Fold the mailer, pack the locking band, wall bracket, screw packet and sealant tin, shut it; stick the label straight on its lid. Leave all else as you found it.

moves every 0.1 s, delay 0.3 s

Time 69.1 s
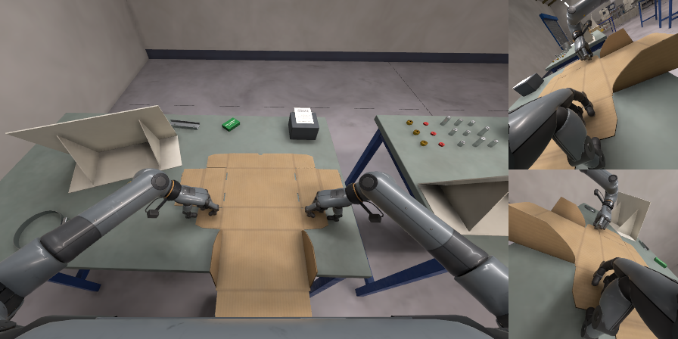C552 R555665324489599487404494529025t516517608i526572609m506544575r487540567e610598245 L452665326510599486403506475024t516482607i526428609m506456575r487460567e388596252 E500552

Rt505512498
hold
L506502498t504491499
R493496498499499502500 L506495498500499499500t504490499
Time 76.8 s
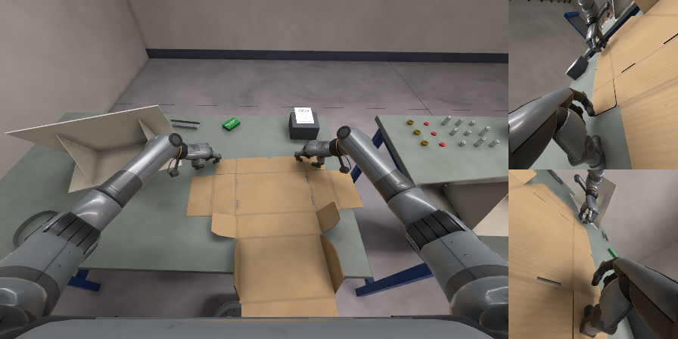C552 R558660386488597522409481537023t519519610i526572609m506544575r487540567e589596285 L452662383510597523412519456022t518480608i526428609m506456575r487460567e408599279 E500552

R507518501 L511510499
R496516499 L508508500
R490505500 L509504500
R488505499 L512504500
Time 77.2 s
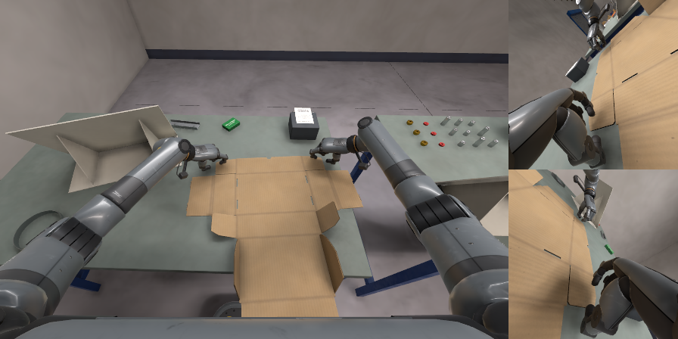C552 R570662388487597522409480536022t518520608i526572609m506544575r487540567e586592290 L459664382510597523413519455021t517480608i526428609m506456575r487460567e410601279 E500552

R488504499 L512503501t501501501
R489504499 L510503501t502500501
Rt503501501 L509504501500500499500
Rt505503500 Lt504497500
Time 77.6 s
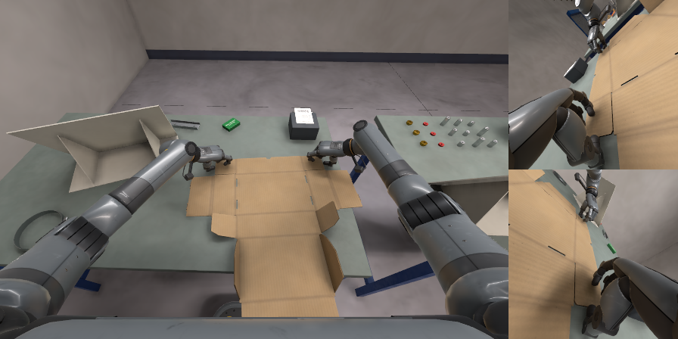C552 R567664389489597522409481536022t516520607i526572609m506544575r487540567e586593290 L463664383509597523413519455022t515480607i526428609m506456575r487460567e412601281 E500552

hold
Rt506505499 Lt505496499
Rt506505499 L506505500t505495499
R486505498t507506499 L499504501t506494499
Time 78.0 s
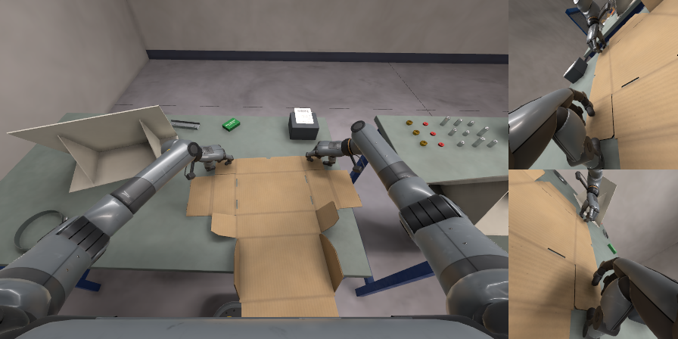C552 R566664388489597522408481536025t514517609i526572609m506544575r487540567e586594290 L463664383508597523413519455024t515483608i526428609m506456575r487460567e413601281 E500552

R477504495499501501500t507507498 L490504501500502498500t506494499
R471504492499503502500t508508498 L484504502500503499500t506493499
R469504492500503502500t508509498 L482504502500503499500t505493498
R468505491500503502500t508509497 L483504501500502498500t504492498
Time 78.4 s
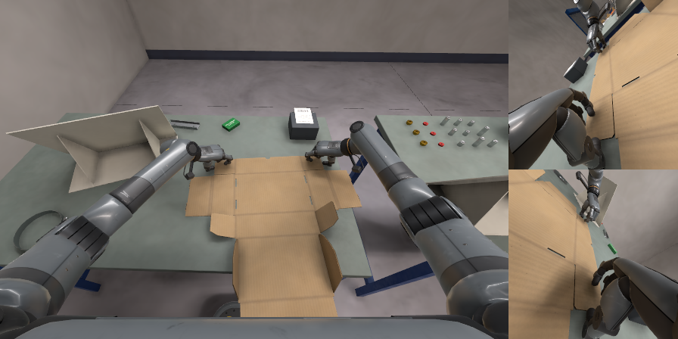C552 R563664387490597522408482536025t515517608i526572609m506544575r487540567e586595287 L460664383509597523412519456024t517483608i526428609m506456575r487460567e411600281 E500552

R468505492t507510497 L483505501499502498500
R475505494t507511497 L491505501t504491498
R484505497499501502500t507511497 L501504501500501498500
Lt504491498
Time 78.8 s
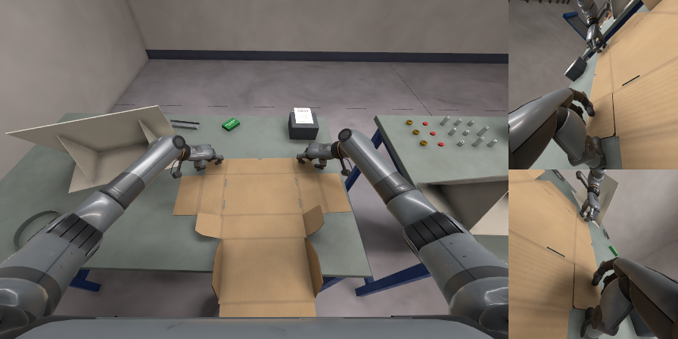C552 R555664384491597523410482540025t517517608i526572609m506544575r487540567e588600282 L451664384509597523411518459024t517482607i526428609m506456575r487460567e409599282 E500552

R489505499500501503500t507511498
Lt504490498
R489504499
R491498499499500498500e505499498 L507497500499500502500
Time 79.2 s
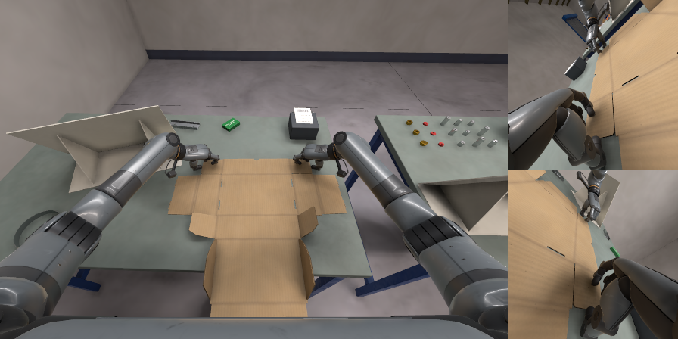C552 R553664384491597523410482540025t517517608i526572609m506544575r487540567e588600281 L449664384510597523410519460023t518481607i526428609m506456575r487460567e409598282 E500552

R492489499499500494500t507511499e510496497 L507488499499499507500t504491499
R491482500501500490500t505511498 L510481499500499510500
R488480498501500488500t503511498 L513480497501500512500t503490498
R485482498500500487500 L515483498501500514500
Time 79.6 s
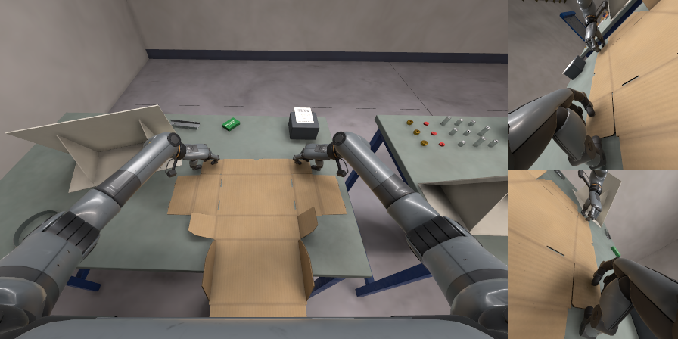C552 R553662383496598522409487540025t520517609i526572609m506544575r487540567e591599279 L449662383504598522410513459023t518481608i526428609m506456575r487460567e407597280 E500552

R486485500500501486500t499504499 L515486500500500515500t501496499
R489488501500501487500t496496500 L513488501500500513500t498505501
R488488500500500489500t496494501 L512488501500500511500t497507501
R502490499500500498500t497495500 L497491500500500502500
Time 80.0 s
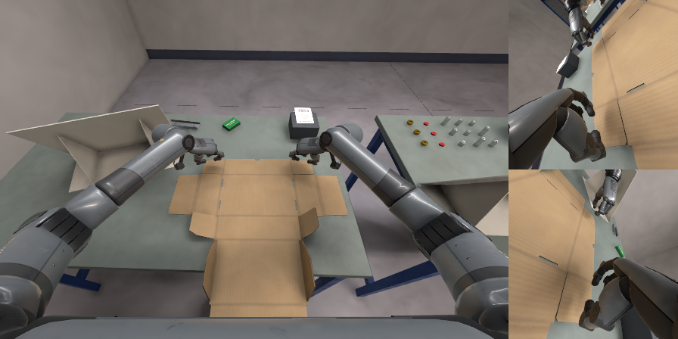C552 R549654383515596522409505540015t522527607i526572609m506544575r487540567e592597282 L454654383484596522409495459014t520472606i526428609m506456575r487460567e407594283 E500552

R520494499500500508500 L478493499500499492500
R520498500501500509500t499499500 L478497499500499491500e485495491
R508500500 L491499500
hold
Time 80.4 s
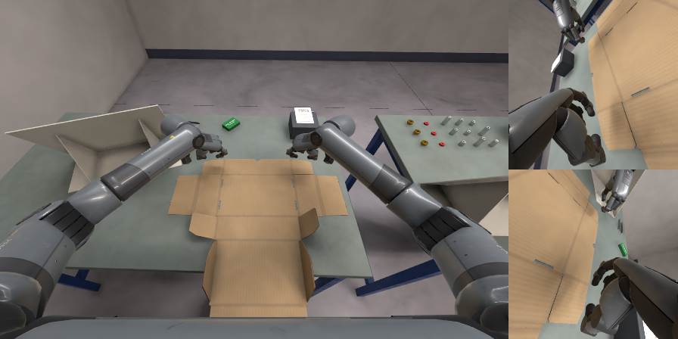C552 R551650383518596522409508540021t518521607i526572609m506544575r487540567e593595281 L452650383481596522409491459021t518479607i526428609m506456575r487460567e405593283 E500552

hold
hold
hold
hold
